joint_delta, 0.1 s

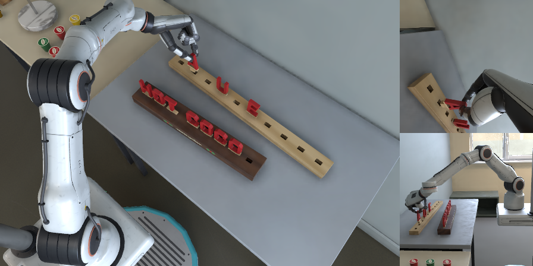R joints -35 42 78 -84 73 36, 728 220 131, 4 -65 -76, 100 0 5, 0, tips 21 51 176, 24 79 178, 9 62 92, -14 58 82, -30 58 74. Torso joints 530. Base. Camera 193 -308 1035, 31 30 -90, 66 -75 -2

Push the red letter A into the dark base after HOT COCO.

R500501499499501500500t502516495i502485495m500502497r500502498l500500499 B500500500
